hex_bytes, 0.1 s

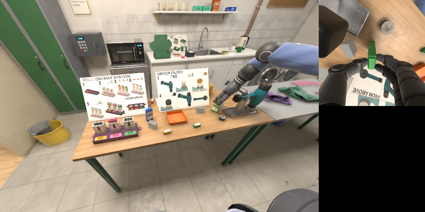R 425 455 615, -21 95 23, -74 0 -67, 17, tips 0 -21 176, 15 18 178, -15 19 178. Base. Head -8 39. Camera 559, 0 63 78, 100 1 0

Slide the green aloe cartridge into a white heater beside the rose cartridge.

7F18037C8800800800FCA800800800800800800800800800800800800800800
